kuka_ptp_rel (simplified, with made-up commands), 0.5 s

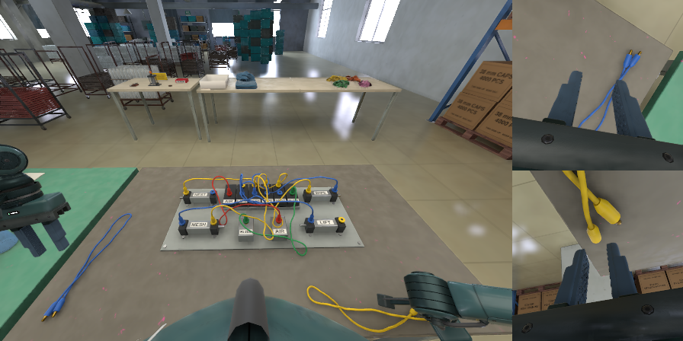R joints 66 84 -121 133 -150 91 -20, 202 -451 44, -1 -61 -79, 100 -1 -1, 21. L joints 82 85 -86 98 99 -104 30, 324 469 198, -34 -10 -94, -28 96 0, 34. Torso joints 426. Base. Head -2 39. Camera 115 -2 585, 78 -2 -63, -3 -100 0

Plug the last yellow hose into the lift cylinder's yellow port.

R: PTP_REL {A1 -4.35, A2 -8.37, A3 -1.55, A4 -5.64, A5 -2.06, A6 4.53, A7 7.15}
